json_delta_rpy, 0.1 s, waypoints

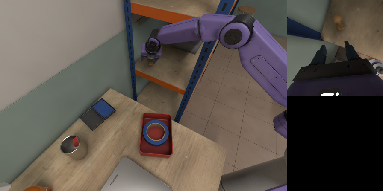R 642 360 119, 52 -2 -86, -28 -95 -15, 59. Camera 53 523 572, 60 -14 -79, -23 -97 0

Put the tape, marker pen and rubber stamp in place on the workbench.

{"arm": {"position": {"x": 17.8, "y": -12.7, "z": -7.1}, "rotation": {"roll": -3.9, "pitch": -1.7, "yaw": 3.2}}}
